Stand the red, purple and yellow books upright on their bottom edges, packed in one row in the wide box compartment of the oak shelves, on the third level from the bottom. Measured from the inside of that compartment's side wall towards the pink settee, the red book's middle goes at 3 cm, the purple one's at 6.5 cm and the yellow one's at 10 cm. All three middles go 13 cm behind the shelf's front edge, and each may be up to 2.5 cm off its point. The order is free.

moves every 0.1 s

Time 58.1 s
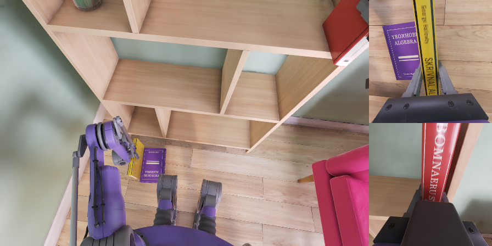C564 R601562356514514598599500486032e525553216 L418791330509599486400509502032e429645310 E508564

L517499500
L519498500
L520498500
L519498500
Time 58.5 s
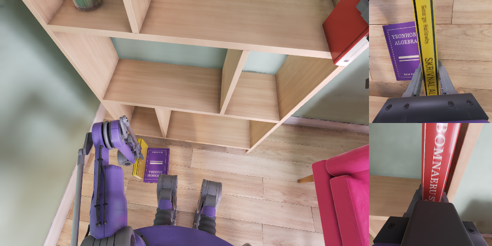C564 R601562356514514598599500486032e525553216 L425791330507599486400508503032e434645312 E508564

L514498501
L509498501
L504498500500500498500
L503498500
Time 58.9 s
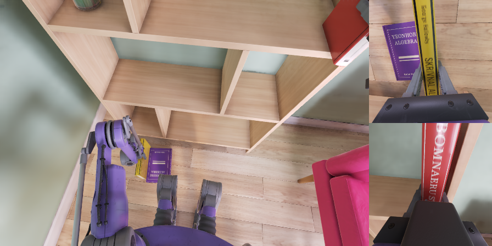C564 R601562356514514598599500486032e525553216 L430792330508599486400509503032e436645312 E508564

hold
hold
L505498500
L510498500
L518498501500501498500
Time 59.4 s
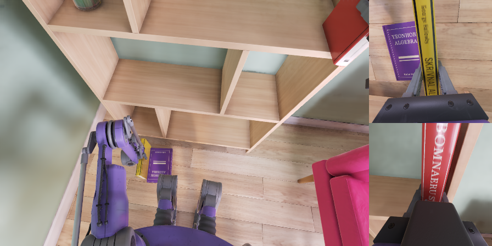C564 R601562356514514598599500486032e525553216 L431792330508599486400508503032e437645312 E508564

L523499501
L527499501
L528499501500500498500
L529498501
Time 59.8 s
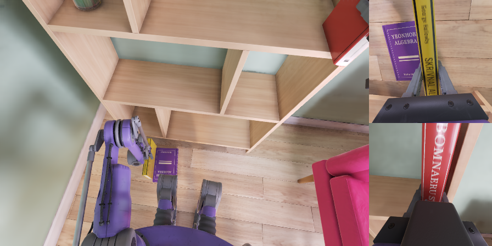C564 R601562356514514598599500486032e525553216 L442792330509599486400509504032e444646313 E508564

L529498500500501498500
L529499500
L528499500500501498500
L528498500
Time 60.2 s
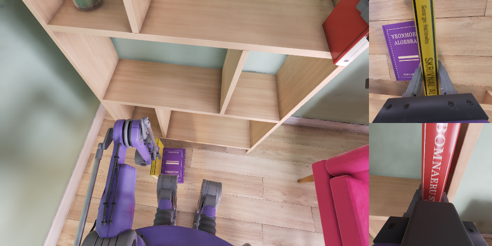C564 R601562356514514598599500486032e525553216 L454793330509599486401510505032e452646314 E508564

L528498500500501498500
L528498500
L528498500499501498500
L528497500
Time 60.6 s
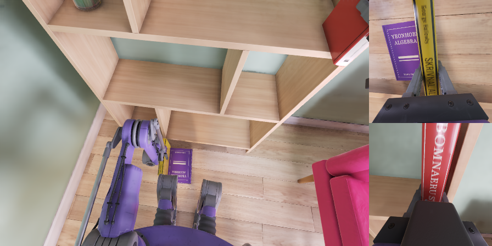C564 R601562356514514598599500486032e525553216 L466793330510598485401511506032e459646313 E508564

L528497500500501498500
L528498499
L528498499500501498500
L530498497
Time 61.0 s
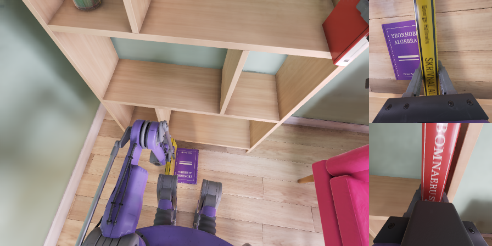C564 R601562356514514598599500486032e525553216 L477793331508599487401509509032e467646312 E508564

L532498495
L532498494497498495500
L531498493
L531499492497498496500
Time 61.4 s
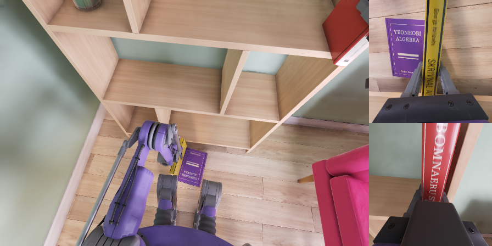C564 R601562356514514598599500486032e525553216 L489792331509599488401510511036e474645311 E508564

L530499491496498495500
L526499491496498495500
L522500491
L515500491
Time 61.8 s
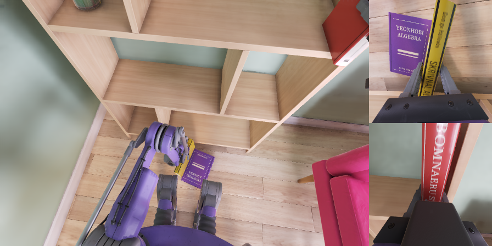C564 R601562356514514598599500486032e525553216 L498792330509599488401511512039e480645309 E508564

L511500491
hold
hold
hold
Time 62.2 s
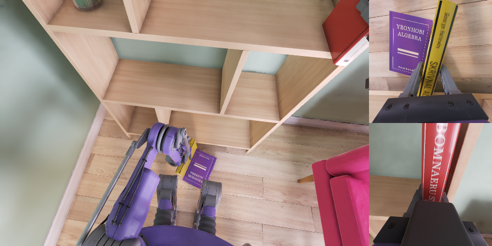C564 R601562356514514598599500486032e525553216 L501792330510599488401511512040e481646309 E508564

L498500493
L493500494
L486500495
L482499496497498498500
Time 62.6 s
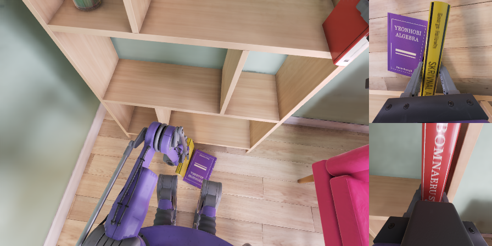C564 R601562356513514598599500486032e525553216 L497792330511599487401512511036e479646310 E508564

L480499497
L480498498498498499500
L479497500498498500500
L478497501
